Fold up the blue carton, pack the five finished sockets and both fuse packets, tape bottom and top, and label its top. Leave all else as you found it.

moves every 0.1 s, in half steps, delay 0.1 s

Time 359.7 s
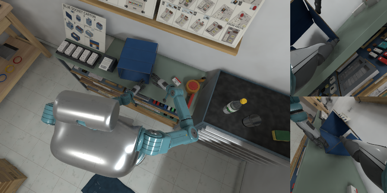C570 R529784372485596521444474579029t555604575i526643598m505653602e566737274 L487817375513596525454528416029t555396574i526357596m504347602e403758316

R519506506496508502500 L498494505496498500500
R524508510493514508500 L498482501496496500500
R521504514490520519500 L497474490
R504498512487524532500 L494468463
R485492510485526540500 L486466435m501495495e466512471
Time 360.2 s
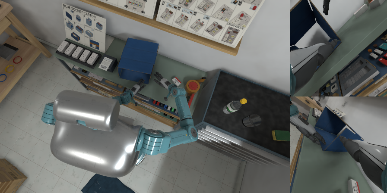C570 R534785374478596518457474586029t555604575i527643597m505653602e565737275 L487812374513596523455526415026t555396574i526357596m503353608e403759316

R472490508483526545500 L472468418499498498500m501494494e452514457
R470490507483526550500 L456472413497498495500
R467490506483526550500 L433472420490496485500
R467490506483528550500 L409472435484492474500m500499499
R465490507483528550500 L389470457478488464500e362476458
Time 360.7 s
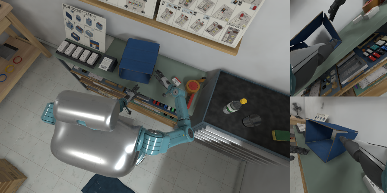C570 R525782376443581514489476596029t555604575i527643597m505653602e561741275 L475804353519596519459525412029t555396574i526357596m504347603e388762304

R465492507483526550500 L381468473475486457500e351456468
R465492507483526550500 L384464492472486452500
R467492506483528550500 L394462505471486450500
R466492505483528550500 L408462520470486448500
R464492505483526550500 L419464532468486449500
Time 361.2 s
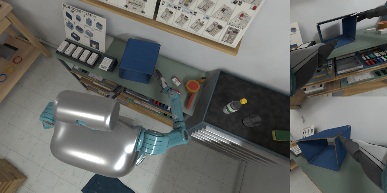C570 R515779378417552522521494597029t555604575i527643597m505653602e555747273 L448795349555584502479516404030t555396574i526357596m504347602e352750296

R463492504483526550500 L434464547468484449500
R462492505485526549500 L446464561470484448500
R465492503486526546500 L462466573470484448500
R467492502486524542500 L473466585471484450500
R474494502487518532500 L488466600471486450500
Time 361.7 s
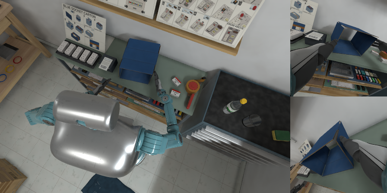C570 R506775379409517537540520589029t555604575i527643597m505653602e547753269 L435784363587549492495494400030t555396574i526357596m504347602e337736301

R483496502493510522500 L501468608472486452500
R491500500497504511500 L515472612475486457500
L526476604478488464500
L526482579487492475500
R500500500500500500500 L519490553492496486500
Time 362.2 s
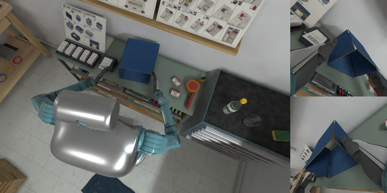C570 R503774380410507543543530585030t555604575i527644597m505653602e545754267 L438775390599511496499473404030t555396574i526357596m504347602e342734322

L509496525
L504498507499498498500
hold
hold
hold
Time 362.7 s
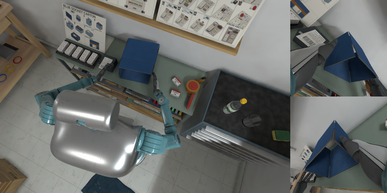C570 R503774380410507543543530585030t555604575i527644597m505653602e545754267 L440774395600507497499470405030t555396574i526357596m504347602e346734327

B504500500
B517498500
B532495500
L504504507498500501500 B541493500
B541493500
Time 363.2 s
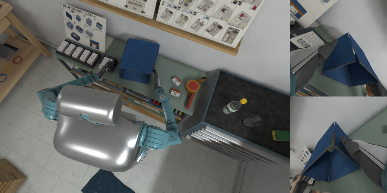C570 R506774388410507543543530585030t555604575i527644597m505653602e547754273 L444774403600507498500470404030t555396574i526357596m504347602e349734333

B532495500
B516498500
hold
hold
L499498498
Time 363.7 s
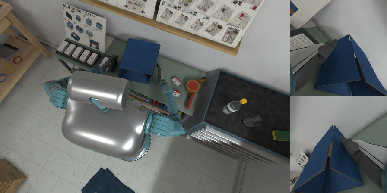C570 R511774399410507543543530585030t555604575i527644597m505653602e553754286 L448774413600507497499470405030t555396574i526357596m504347602e355734346

hold
hold
hold
hold
hold
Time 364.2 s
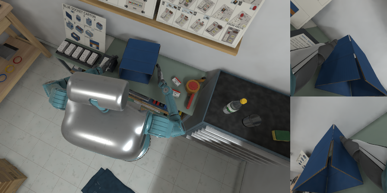C570 R511774398410507543543530585030t555604575i527644597m505653602e553754286 L448774413600507497500470405030t555396574i526357596m504347602e354734345

R498500501 L514502497
R496500500 L530502493
R487500500 L540500490
R479500502 L540500490
R473498505 L536502492
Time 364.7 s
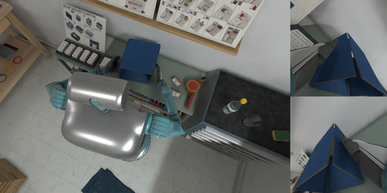C570 R509774398410507543543530585030t555604575i527644597m505653602e553754286 L454774412600507497500470405030t555396574i526357596m504347602e357737345

R472498508 L530500493
R478500505 L522498495
R481500503m500499502 L518500495m500502502
R485500501m500499502 L513500495m500505505
Rm499498503 L511500494499504498500i500500501
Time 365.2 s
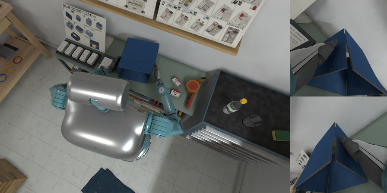C570 R505774400411507545545530584032t555604575i527646593m505656599e550755287 L460774411600508499501470405033t555396574i527356595m505342596e361742343

Rt499501500i500496504m499497504 Li500501502m500507509
Ri500496505 Lm500508510
Rt500501500i500495506 Li500502503m499509511
R491496500t501500500i500496505 L509496495m499509511
R490488498i500494507 L509488495i500501502m499510512
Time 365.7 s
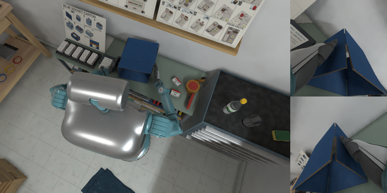C570 R505774400411507545545530584032t556604574i527646594m505656600e549756287 L460774411600508499502470405033t555396574i527355596m505342596e362742343

R488470495495496503500t499500500 L508470494495506498500i500502502m499510512
R484448488489496506500t501500500i500493507m499496504 L509448491488508499500
R481428481478498510500t500500499i500493507m499496505 L509428486477512503500i500502502m500510511
R480416475465502512500t501500500i500493508m499495506 L511416483464516505500i501501500
R481412474456504515500t499500500i500494507m500493508 L511412483455516508500m501510511
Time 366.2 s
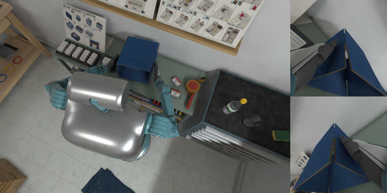C570 R504763397412510547547541578032t556604574i526645594m504656598e545758284 L460763410599511496501459409030t555396574i526357598m503345599e357736346

R485414476451504519500m500494507 L509414484449516511500i501500499m501510511e478380578
R488420482450502520500i501492509m500493507 L513420486448516514500i501500499m501511511
R491428487452502521500m500493507 L518428491448518514500i501500498m501510510
R494438492452502521500m500492508 L522436495448516514500i501499498m501510510
R495448498451500524500 L525446500448516512500i500499497m501510510
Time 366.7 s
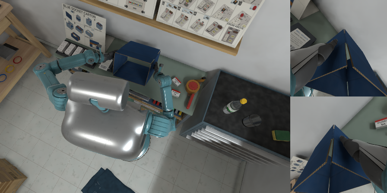C570 R504744392415519550545576548029t555604574i527643597m504654601e542758294 L460744409596520483504424435029t555396574i527358599m504346602e352711362

R498460505452498525500m500492508 L527458508448514512500i500499496
R499472512453498527500e520460576 L528468514448512512500i500498495
R500484518453498527500m500492509e537452564 L530482518447510515500i500498495
R505494522453498527500i500495504e543448554 L531494520447510515500i500500496
R507506526452498528500e538450545 L533506523448508514500i500500498m500512512
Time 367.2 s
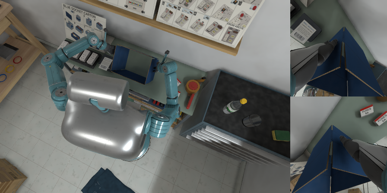C570 R506737394414524544530595507029t555604574i527641599m505654601e547748314 L464737413591525467516405473031t555396574i527355593m505345600e365705374

R507518530452500530500i500497503e532452539 L530518527448504514500m500513513
R507528530458500527500i500496504e518462534 L530528527452502512500i500500501
R506534528468500524500i500496504e501476527 L528534523460502510500i500501503m500514514
R501536522476500519500i500497503m499490510 L523536513471502504500i500501504
R496534514489500513500m498490510 L516534505482500500500m500515515
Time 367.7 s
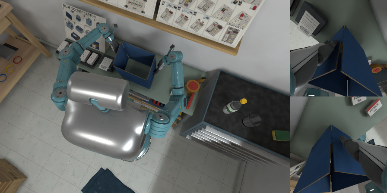C570 R511744401410525535514594469029t555604574i527641599m505655601e554737324 L468744420586525455532406510031t555396574i527355593m505345600e390704384

R490528507498502510500i500498502 L512528498491498496500m499515515
R488520504 L512520496
R488510504i500499502m500490511 L512510496i499502503
Lm500515514
R488504504i500501500m501490511 Li500502504
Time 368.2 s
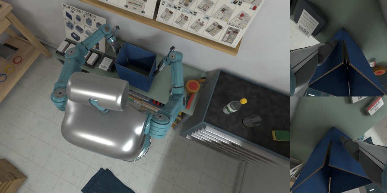C570 R511749401409525534512593465029t555604574i526641599m503654601e553736325 L468749421585525453535407513030t555396574i527356595m503347602e398705385

Ri500499501 Li500502504m501514513
Ri501502497m502490510
Ri501503497 L513500495m502513512
R496502500i500501498 L508500498m502512512
R503502496i500500499m503490510 L499500503
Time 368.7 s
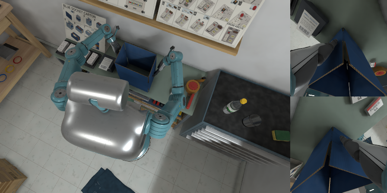C570 R511749401409525534513593465030t555604574i527644597m503653602e553736325 L468749421585526453535407513029t555396574i526356597m504348603e398705385

R518502491505502509500 L484500508i501501501m502511511
R532498483m503492507e527504474 L470500512m502511510
R538488473507496505500m502494505e544496467 L456504503500502491500i500499498m501510508
R536476461513488502500m500501499e554486465 L445510486503508489500m500501501
R526458447521474500500m499507494e557478463 L441522457508516482500m499492493
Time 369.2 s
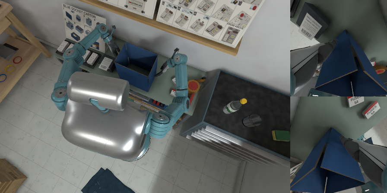C570 R518748397408522533511594468024t555604574i527643597m506644611e559736321 L461750422585521452531406513022t555396574i527357598m506361615e394706384

R514442438530462500500m498508492e560468463 L439534428514522475500m499490491
R506438435536454499500m499506494e552468470 L439542412518528470500m499492492
R504438439538448498500e548464475 L442540409523530467500m499493493
R502442444539444497500e537464485 L444540412527530465500
R500446450541444496500e535460488 L445538418528530467500
